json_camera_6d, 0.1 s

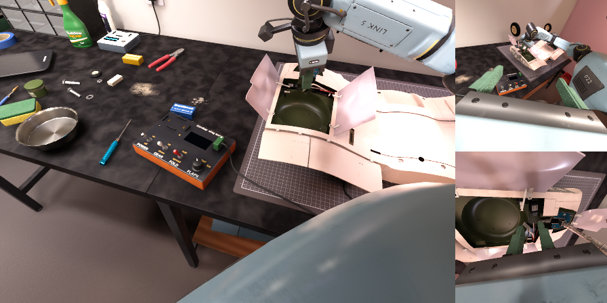R 187 -177 549, 23 41 88, -1 -90 43, 28. L -333 -129 171, 88 -9 47, 41 67 -62, 110. Camera 1323, 0 -64 -77
{"right": {"position": [0.187, -0.177, 0.549], "rotation": [-0.973, 0.111, 0.205, -0.013, -0.904, 0.428], "gripper": 0.028}, "left": {"position": [-0.333, -0.129, 0.171], "rotation": [0.256, -0.740, -0.621, 0.409, 0.666, -0.624], "gripper": 0.110}}

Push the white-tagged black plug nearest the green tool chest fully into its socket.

{"right": {"position": [0.186, -0.177, 0.550], "rotation": [-0.949, 0.002, 0.315, 0.135, -0.901, 0.413], "gripper": 0.028}, "left": {"position": [-0.333, -0.129, 0.171], "rotation": [0.256, -0.740, -0.622, 0.408, 0.666, -0.625], "gripper": 0.110}}
